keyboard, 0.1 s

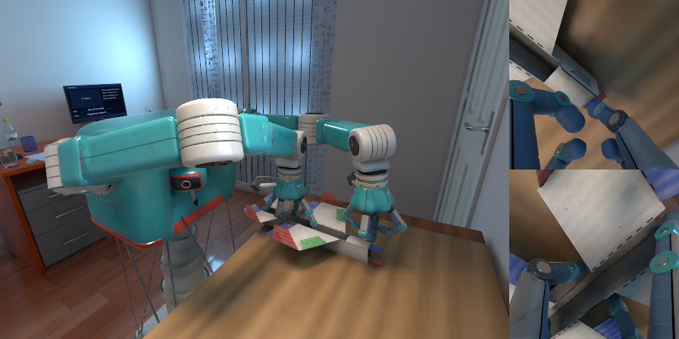R 81 377 626, -1 100 0, 64 1 77, 26, tips 0 -21 122, 83 0 119, 0 19 122, -82 0 119. L 251 347 493, 11 99 -6, 62 -2 78, 6, tips 0 0 124, 20 0 91, 0 -20 91, -19 0 91. Base. Camera 1220, -1 34 94, 100 3 0

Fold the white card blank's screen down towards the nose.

R> x15 L> x1
